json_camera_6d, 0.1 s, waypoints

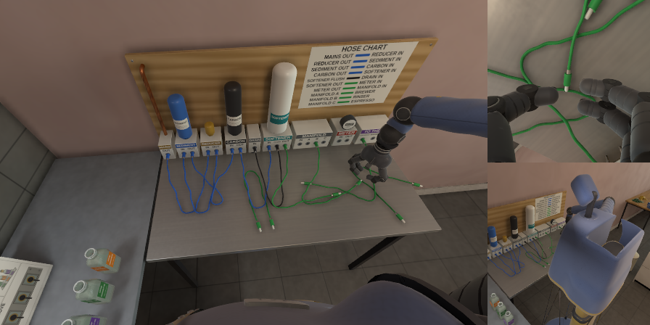R 533 55 986, 4 60 80, -66 -58 47, 25, tips 0 -25 159, 15 23 160, -15 23 160. Base. Head -9 51. Camera 890, -1 -63 -78
{"arm": {"position": [0.533, 0.055, 0.986], "rotation": [-0.746, 0.552, -0.373, -0.665, -0.580, 0.471], "gripper": 0.025, "thumb": [0.000, -0.025, 0.159], "index": [0.015, 0.023, 0.160], "middle": [-0.015, 0.023, 0.160]}, "base": [0.000, 0.000, 0.000], "head": [-0.157, 0.891]}

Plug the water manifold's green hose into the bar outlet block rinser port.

{"arm": {"position": [0.533, 0.071, 1.006], "rotation": [-0.746, 0.553, -0.371, -0.664, -0.581, 0.470], "gripper": 0.025, "thumb": [0.000, -0.025, 0.159], "index": [0.015, 0.023, 0.160], "middle": [-0.015, 0.023, 0.160]}, "base": [0.000, 0.000, 0.000], "head": [-0.143, 0.895]}
